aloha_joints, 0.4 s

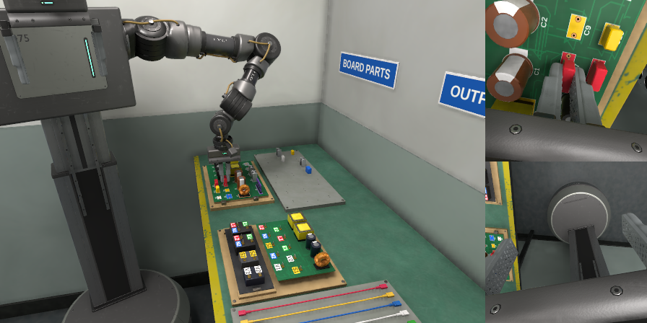R joints 151 -7 -132 96 -30 55 -159, 457 8 487, 0 0 -100, 0 -100 0, 110. L joints 50 82 -106 133 -46 -39 -73, 187 429 42, 0 0 -100, -32 -95 0, 10. Torso joints 838. Base. Camera 1093 0 564, -79 44 -42, 50 87 -3
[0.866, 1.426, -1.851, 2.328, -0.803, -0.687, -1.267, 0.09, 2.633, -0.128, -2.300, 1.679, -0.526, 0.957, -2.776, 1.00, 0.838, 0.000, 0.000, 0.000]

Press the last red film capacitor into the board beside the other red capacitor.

[0.840, 1.403, -1.857, 2.291, -0.759, -0.690, -1.298, 0.00, 2.632, -0.130, -2.300, 1.675, -0.526, 0.959, -2.776, 1.00, 0.838, 0.000, 0.000, 0.000]
